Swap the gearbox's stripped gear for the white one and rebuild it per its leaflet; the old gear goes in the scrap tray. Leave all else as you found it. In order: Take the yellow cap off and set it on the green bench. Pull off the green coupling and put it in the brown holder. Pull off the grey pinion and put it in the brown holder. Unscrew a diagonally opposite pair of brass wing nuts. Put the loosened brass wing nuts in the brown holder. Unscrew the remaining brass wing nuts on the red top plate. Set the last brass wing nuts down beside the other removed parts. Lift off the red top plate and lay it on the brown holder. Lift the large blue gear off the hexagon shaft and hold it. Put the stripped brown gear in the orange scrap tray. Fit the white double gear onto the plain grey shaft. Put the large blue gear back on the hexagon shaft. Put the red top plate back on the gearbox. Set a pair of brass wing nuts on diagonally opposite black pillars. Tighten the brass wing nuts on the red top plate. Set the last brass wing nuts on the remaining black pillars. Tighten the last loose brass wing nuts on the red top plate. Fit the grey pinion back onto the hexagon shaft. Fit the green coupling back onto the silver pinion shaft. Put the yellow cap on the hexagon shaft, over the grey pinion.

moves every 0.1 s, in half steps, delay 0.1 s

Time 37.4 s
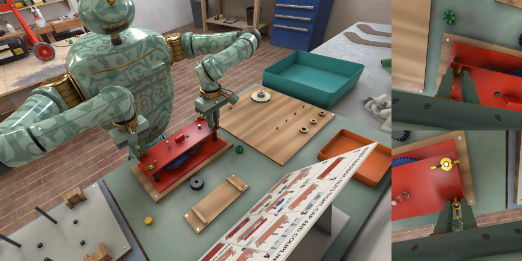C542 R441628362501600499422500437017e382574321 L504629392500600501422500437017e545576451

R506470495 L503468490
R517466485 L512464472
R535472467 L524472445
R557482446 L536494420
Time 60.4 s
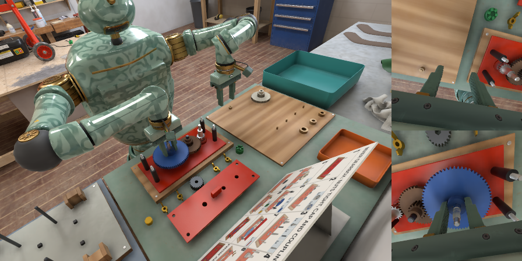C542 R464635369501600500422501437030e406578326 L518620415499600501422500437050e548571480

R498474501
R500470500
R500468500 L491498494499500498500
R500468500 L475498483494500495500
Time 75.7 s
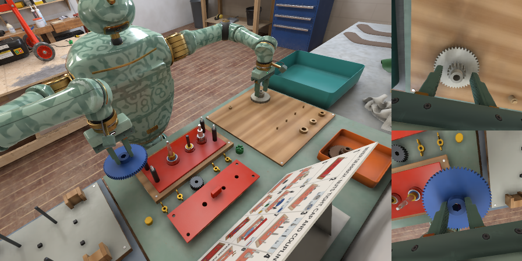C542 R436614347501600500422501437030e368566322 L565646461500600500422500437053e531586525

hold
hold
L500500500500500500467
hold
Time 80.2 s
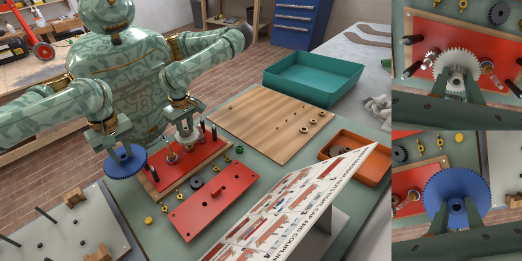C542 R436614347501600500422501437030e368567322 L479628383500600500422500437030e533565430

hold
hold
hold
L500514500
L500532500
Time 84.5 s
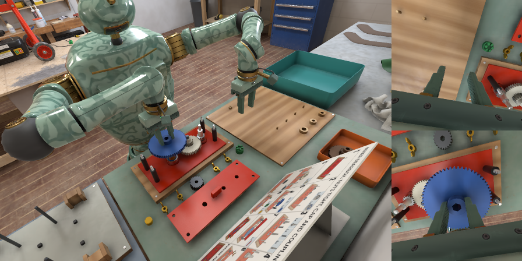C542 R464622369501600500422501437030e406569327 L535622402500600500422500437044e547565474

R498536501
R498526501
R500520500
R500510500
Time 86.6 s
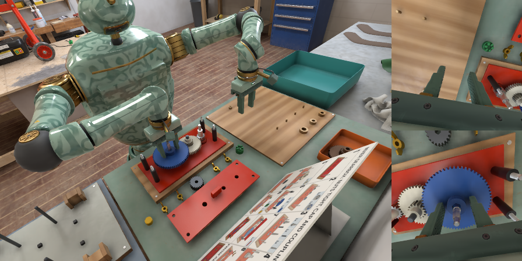C542 R464635369501600500422501437047e406578326 L535622402500600500422500437044e547565474

R502442499
R506424495
R522430476
R551456448
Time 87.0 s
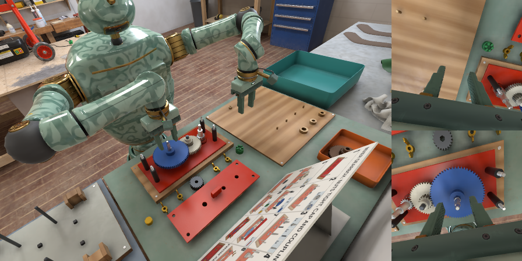C542 R465622368501600500422501437047e406571326 L535622402500600500422500437044e547565474

R574482424
R582496419
R581498417
R581500417
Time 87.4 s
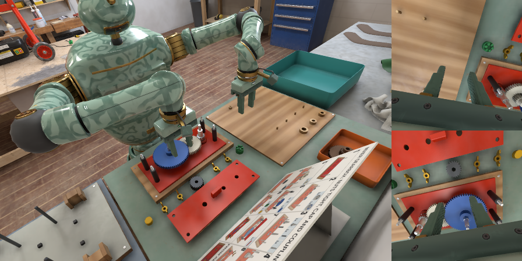C542 R480619353500600500422501437047e410567329 L535622402500600500422500437044e547565474

R579510418
R577528422
R563550437
R543572457
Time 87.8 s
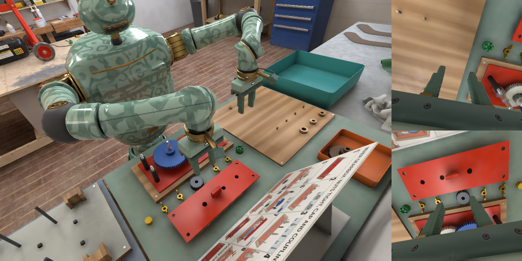C542 R496622336500600501422501437047e422568336 L535622402500600500422500437044e547565474

R524576475
R510562490
R503538498
R500516500
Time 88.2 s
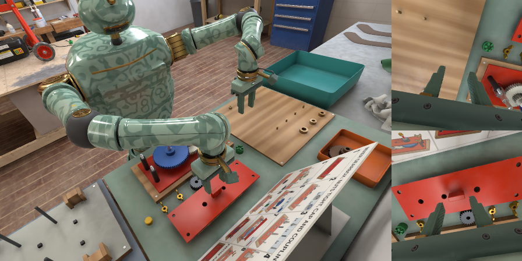C542 R501636331500600500422500437047e429576340 L535622402500600500422500437044e547565474

hold
hold
R498510501
R500522500
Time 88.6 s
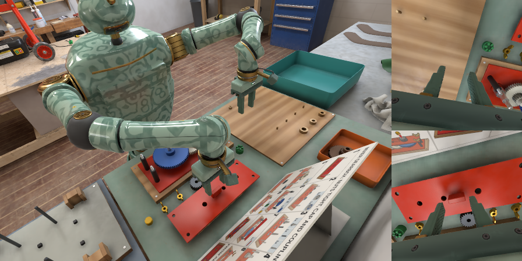C542 R501637331501600500422500437047e429578339 L535622402500600500422500437044e547565474

R500528500
R500526500
R498522501
R498518501
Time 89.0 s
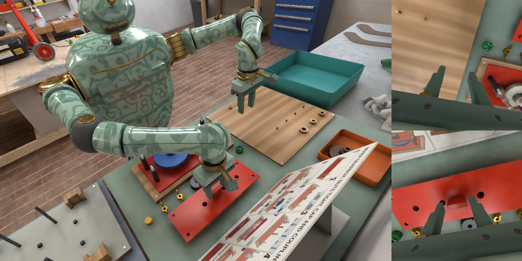C542 R501643331501600500422500437047e429581340 L535622402500600500422500437044e547565474

hold
R500502500
hold
hold
R498498501499500498479
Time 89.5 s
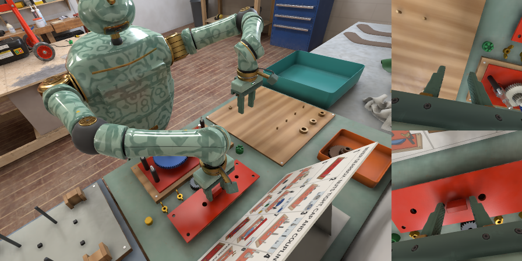C542 R501645331501600500422500437047e429582340 L535622402500600500422500437044e547565474

hold
R500498500500500500500
hold
R500494500
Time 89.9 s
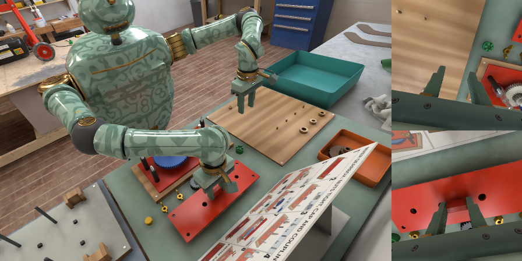C542 R501645331501600499422500437036e429582339 L535622402500600500422500437044e547565474

R498478501
R498456501
R496424505
R492400513
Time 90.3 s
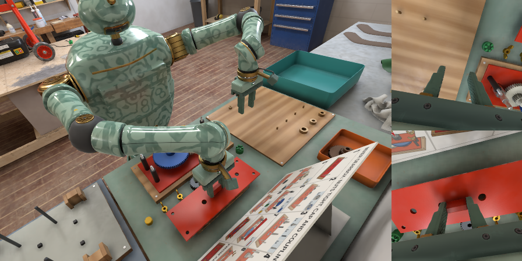C542 R501639331501600499422500437036e429580339 L535622402500600500422500437044e547565474

R484392526
R477400539
R462426560
R452452580
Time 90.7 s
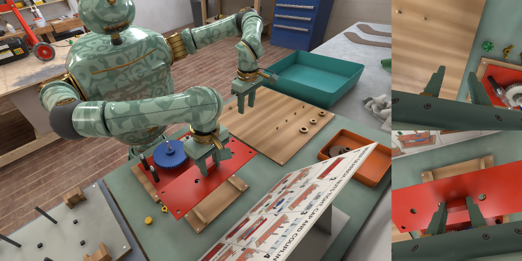C542 R497619337501600499422501437036e425568338 L535622402500600500422500437044e547565474

R443476591501500502500
R440488595
R440496598e479508485
R442496597e487510489
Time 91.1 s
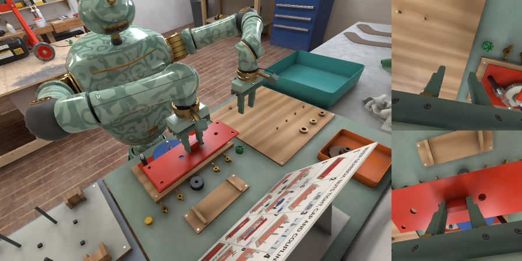C542 R486615356502600499422500437036e418563334 L535622402500600500422500437044e547565474

R446498589e496510495
R450502578e503506500
R463506559e503506500
R477508539
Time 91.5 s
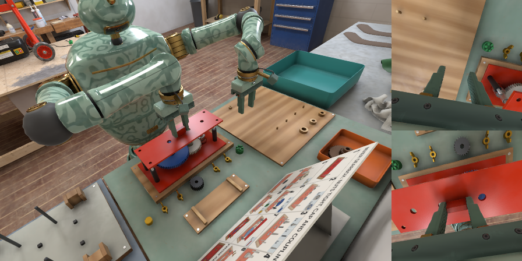C542 R476616373501600499422500437036e416565332 L535622402500600500422500437044e547564474

R490504520
hold
R497496502
hold
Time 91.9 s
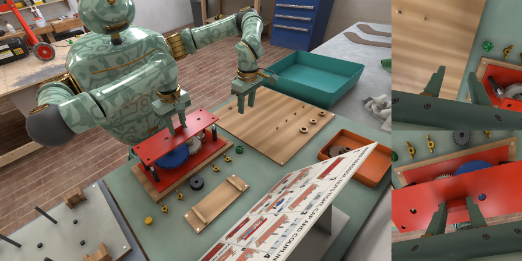C542 R474617377501600500422501437036e417566333 L535622402500600500422500437044e547565474

R498498501
R500506500
R498516501
R498520501
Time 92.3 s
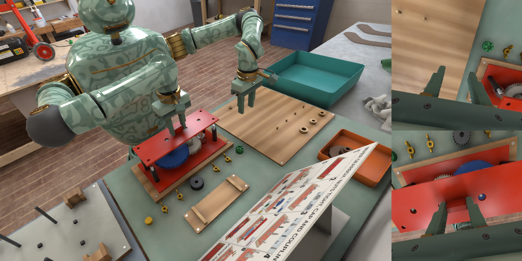C542 R474618377501600500422501437036e417567332 L535622402500600500422500437044e547564474

R498520501
R498520501
R498518501
R498510501
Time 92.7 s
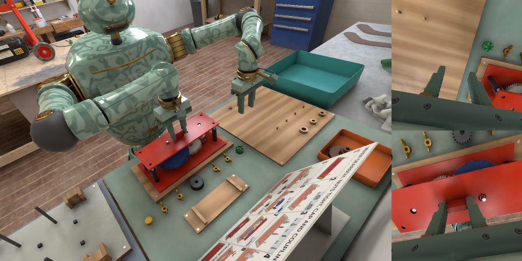C542 R474624377501600500422501437036e417570332 L535622402500600500422500437044e547564474

hold
hold
hold
R498504501
R498510501
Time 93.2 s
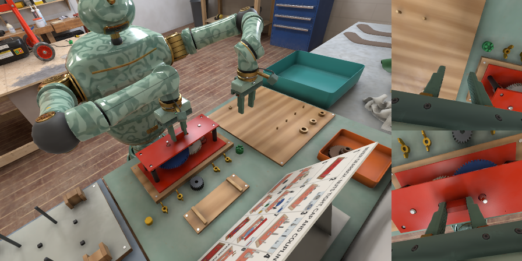C542 R474625377501600500422501437036e417571332 L535622402500600500422500437044e547564474

R498514501
R500512500
R500506500
R498500501
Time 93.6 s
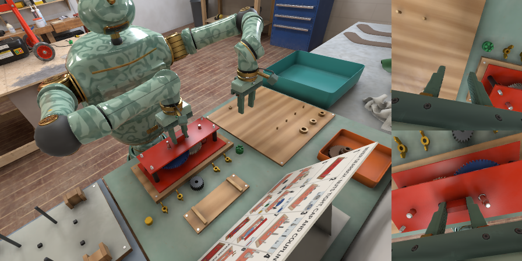C542 R474628377501600500422501437036e417573332 L535622402500600500422500437044e547565474

hold
hold
R498502501500500500514 L498498501500500500492
hold
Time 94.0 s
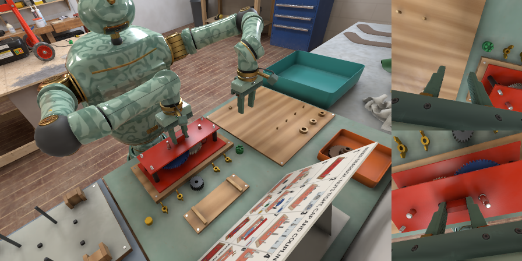C542 R474628377501600500422501437036e417573332 L535622402500600500422500437044e547564474

hold
hold
R500486500 L495496494
R500466500 L487490482
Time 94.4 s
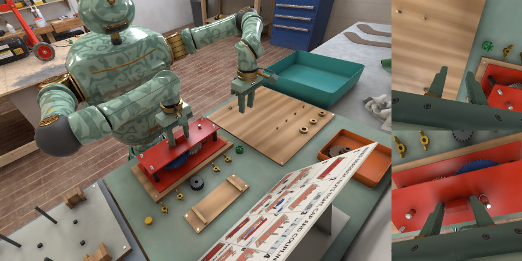C542 R474629377501600500422501437050e417574332 L535622402500600500422500437036e547564474

R498454480 L473488460
R496456444500502500500 L458490439500502500500
R496470409500504500500 L446494423500504500500
R493486391500506500500 L445498417500506500500
